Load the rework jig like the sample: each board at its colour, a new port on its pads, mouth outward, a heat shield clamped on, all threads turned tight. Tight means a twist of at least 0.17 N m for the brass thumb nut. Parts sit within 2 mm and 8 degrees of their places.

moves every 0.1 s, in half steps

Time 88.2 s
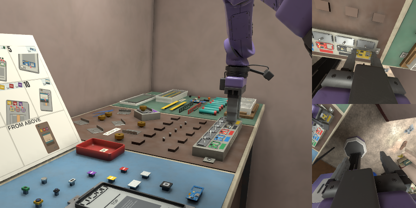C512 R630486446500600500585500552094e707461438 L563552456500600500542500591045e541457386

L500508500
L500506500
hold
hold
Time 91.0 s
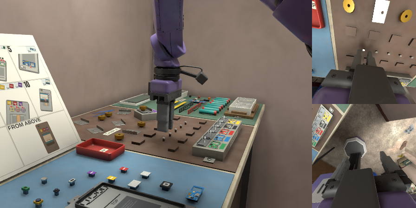C512 R630486446500600500585500552094e707461438 L510552424500600500543500590019e508447357

L497526499
L500516500
hold
hold
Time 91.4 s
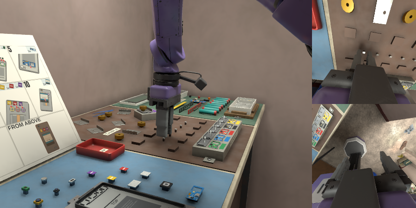C512 R630486446500600500585500552094e707461438 L510555424500600500543500590019e508449358

hold
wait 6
L500506500
L500510500500498500500
L500512500
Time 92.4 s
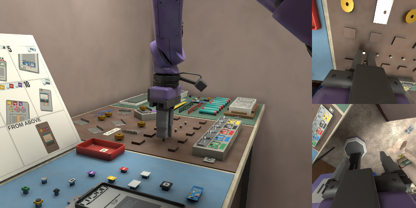C512 R630486446500600500585500552094e707461438 L510556424500600500542500591019e508449358

L500510500
L500508500502498499500
hold
hold
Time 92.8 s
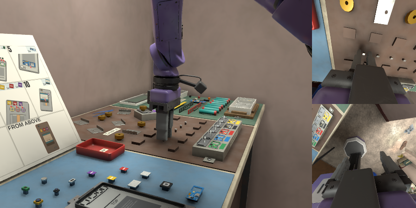C512 R630486446500600500585500552094e707461438 L510558424500600500541500591019e508450359

hold
hold
L500500500500500500487
hold
hold
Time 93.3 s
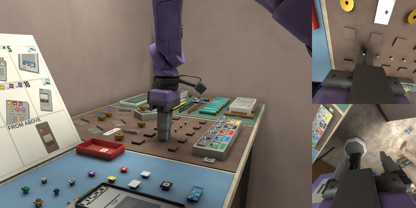C512 R630486446500600500585500552094e707461438 L510558424500600500541500591007e508450359

hold
L499494498
L499482498
L501466497e500486482
L504448496e501478475
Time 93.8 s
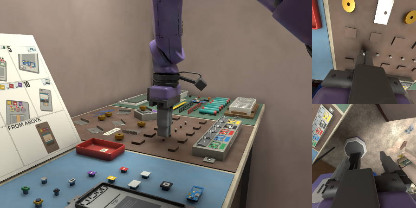C512 R630486446500600500585500552094e707461438 L510555424500600500541500591007e508449358

L518444487e507470470
L539452471e512462467
L565470452e521456467
L586484434e528452466
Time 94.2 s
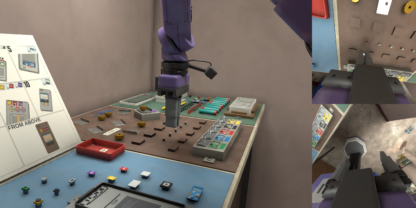C512 R630486446500600500585500552094e707461438 L515548420500600501541499591007e510443353

L600494423e536452469
L606498417e539452471
L601502420e540458478
L587508429e538466486
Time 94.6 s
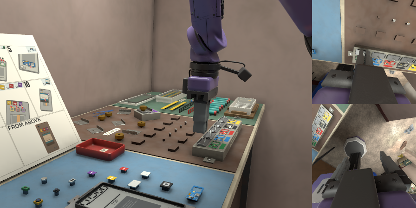C512 R630486446500600500585500552094e707461438 L532547407500600501541499591007e516435348

L565514447e530478498
L541520466e520490508
L522520482e509500513
L510518493
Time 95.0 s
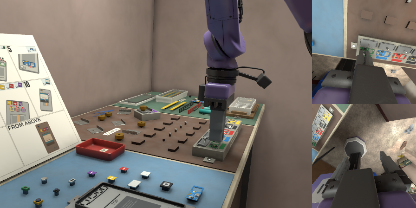C512 R630486446500600500585500552094e707461438 L539550401500600501541500591007e520432348

hold
L500508500
hold
hold
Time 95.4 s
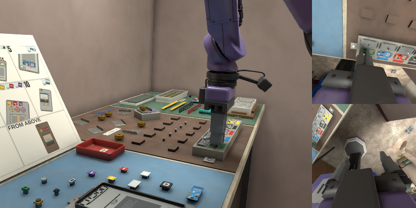C512 R630486446500600500585500552094e707461438 L539551401500600500541500591007e520433349

L500500500
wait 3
L500504500
L502508499
L502510499
L502508499
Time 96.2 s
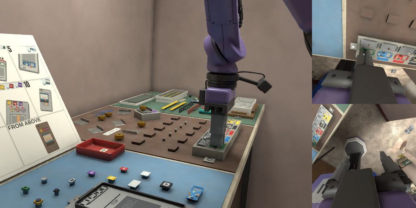C512 R630486446500600500585500552094e707461438 L540552401500600500541500591007e520433350

L499506498
hold
hold
L500502500
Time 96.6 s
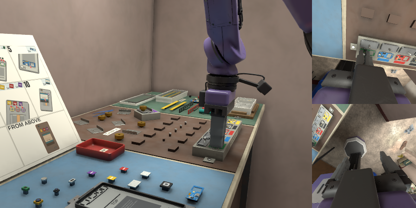C512 R630486446500600500585500552094e707461438 L539553401500600500541500591007e520433351

hold
hold
L501500502
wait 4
L500500500500500500506
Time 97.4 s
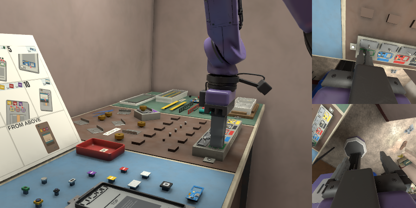C512 R630486446500600500585500552094e707461438 L540553401500600500541500591007e520433351

hold
hold
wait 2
L500496500
L500488500
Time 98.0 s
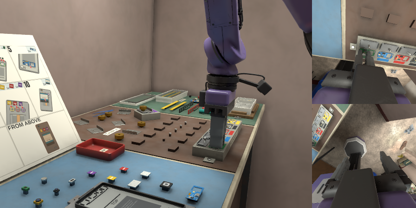C512 R630486446500600500585500552094e707461438 L540553401500600500541500591013e520433351

L500478500
L494470505
L485468519
L468474543
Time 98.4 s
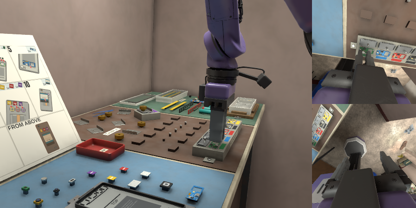C512 R630486446500600500585500552094e707461438 L539549402500600500541500591013e520432348

L447484572e472530521
L427494595498500501506e465544538
L413498611e464556549
L410500615500500500500
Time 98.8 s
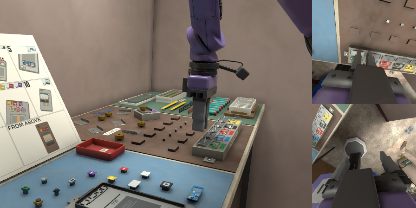C512 R630486446500600500585500552094e707461438 L529547415500600500541500591019e515438352

L413500611
L425510596
L443524574
L463538550
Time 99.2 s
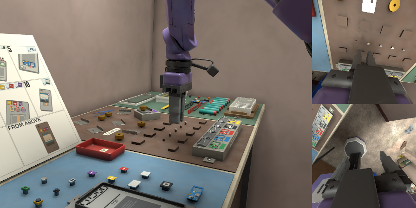C512 R630486446500600500585500552094e707461438 L518548430501600499541500591019e512447361

L480544528
L492538511e494526519
L497528504
L500516500
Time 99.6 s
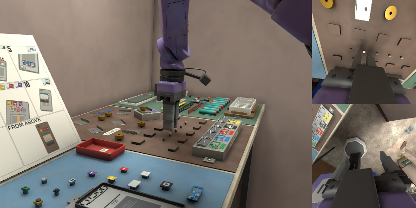C512 R630486447500600500585500552094e707461438 L514554434500600500542500591019e512452365

L500508500
hold
L500502500
hold
hold
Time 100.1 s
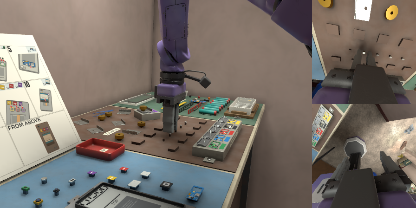C512 R630486446500600500585500552094e707461438 L514556434500600500541500591019e511452366

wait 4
L500504500
L500510500
L500512500
L500510500
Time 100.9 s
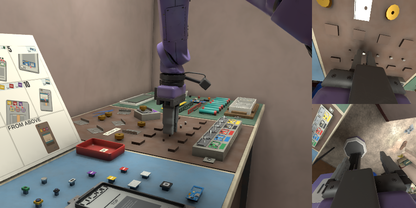C512 R630486446500600500585500552094e707461438 L514557434500600500541500591019e511453366

L502506499
L502504499
hold
hold
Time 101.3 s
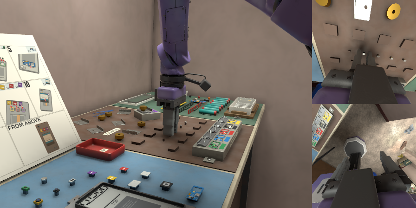C512 R630486446500600500585500552094e707461438 L514558434500600500541500591019e512453366

L500500500500500500488
hold
hold
hold
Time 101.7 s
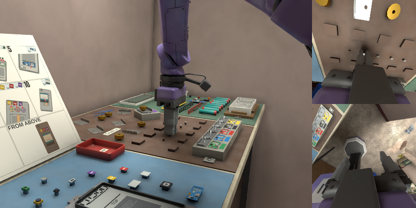C512 R630486446500600500585500552094e707461438 L514558434500600500541500591007e512453366

L500498500500500500497
L500488500500500500505
L500476500
L503456496
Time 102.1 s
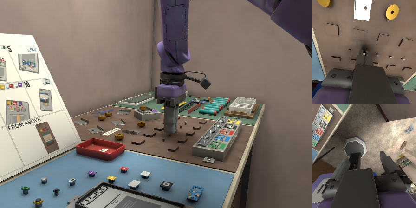C512 R630486446500600500585500552094e707461438 L514556434500600500541500591007e512453366

L510444493
L529446481e508462471
L553460467e512460471
L579478449e522454473
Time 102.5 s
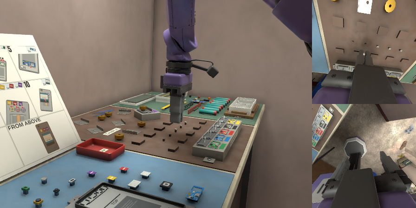C512 R630486446500600500585500552094e707461438 L518548432500600500541500591007e513447362

L598490437e532450475
L610496429e538450478
L611500426e542454481
L599506434e541462488
